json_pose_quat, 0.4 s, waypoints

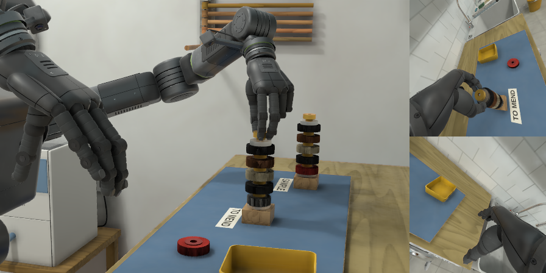R 470 -381 1083, 0 0 -100, 100 0 0, 96, tips 15 -12 123, 21 106 124, 4 106 125, -13 107 122, -28 104 102. L 595 121 1061, -1 0 -100, -49 87 1, 34, tips 15 -22 124, 23 -71 126, 6 -71 125, -10 -39 65, -21 -39 59. Camera 766 -897 1233, -26 95 -18, 96 27 1
{"right": {"position": [0.470, -0.381, 1.083], "rotation": [0.001, -0.707, -0.707, 0.000], "gripper": 0.096, "thumb": [0.015, -0.012, 0.123], "index": [0.021, 0.106, 0.124], "middle": [0.004, 0.106, 0.125], "ring": [-0.013, 0.107, 0.122], "little": [-0.028, 0.104, 0.102]}, "left": {"position": [0.595, 0.121, 1.061], "rotation": [0.003, 0.253, -0.968, -0.002], "gripper": 0.034, "thumb": [0.015, -0.022, 0.124], "index": [0.023, -0.071, 0.126], "middle": [0.006, -0.071, 0.125], "ring": [-0.010, -0.039, 0.065], "little": [-0.021, -0.039, 0.059]}}

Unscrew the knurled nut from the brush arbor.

{"right": {"position": [0.470, -0.381, 1.082], "rotation": [0.002, -0.707, -0.707, 0.000]}, "left": {"position": [0.594, 0.120, 1.061], "rotation": [0.002, 0.029, -1.000, 0.001], "middle": [0.006, -0.072, 0.125], "ring": [-0.010, -0.040, 0.065]}}
